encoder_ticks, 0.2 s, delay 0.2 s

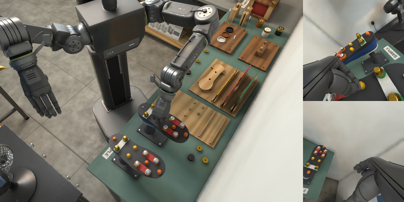R joints 6 122 24 101 -65 75 -158, 434 -368 476, 0 0 -100, 100 0 0, 81, tips 13 -10 103, 18 89 104, 3 90 105, -11 90 102, -24 88 86. L joints 109 21 -111 95 95 -40 20, 527 -48 209, 0 0 -100, -56 83 0, 0, tips 13 -33 105, 14 -43 105, 5 -37 62, -8 -34 55, -18 -33 50. Torso joints 664. Base. Camera 891 -315 1015, -47 30 -83, 52 85 2
2117,3437,2323,3192,1314,2905,255,81,13,-10,103,18,89,104,3,90,105,-11,90,102,-24,88,86,3292,2286,787,3133,3130,1595,2272,0,13,-33,105,14,-43,105,5,-37,62,-8,-34,55,-18,-33,50,664,0,0,2048

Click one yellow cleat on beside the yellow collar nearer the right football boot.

2117,3437,2323,3192,1314,2905,255,81,13,-10,103,18,89,104,3,90,105,-11,90,102,-24,88,86,3286,2285,783,3133,3121,1601,2277,0,13,-38,103,15,-38,103,5,-37,59,-8,-34,53,-17,-33,48,664,0,0,2048
